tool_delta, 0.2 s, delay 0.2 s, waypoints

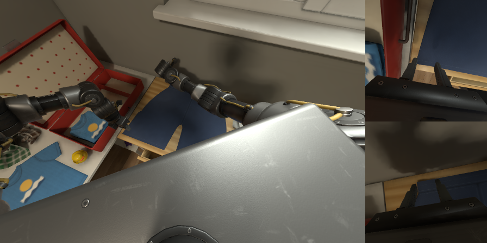R -63 631 626, 18 85 50, 94 0 -34, 47. L -336 652 277, 0 100 0, 93 0 -36, 44. Base. Head -20 64. Camera 867, 0 90 44, 100 0 0

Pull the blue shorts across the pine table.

R472487546499500502497 L500501538500500502500 B500500500 E501500
